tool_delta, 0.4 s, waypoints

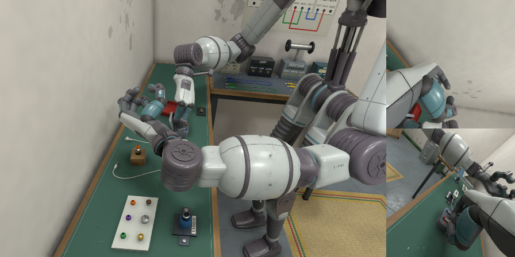R -11 464 719, -19 98 -11, 4 -10 -99, 2, tips 24 41 134, 27 70 136, 9 55 83. L -103 266 582, 3 -46 89, 89 -39 -23, 10, tips 24 -37 133, 26 -80 135, 8 -54 93. Camera 489, 5 55 83, 100 -9 0

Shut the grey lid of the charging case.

R499500497500500500504t500497500i500504500m500500502 L500500500500500500499t500500500i501500500m500500500
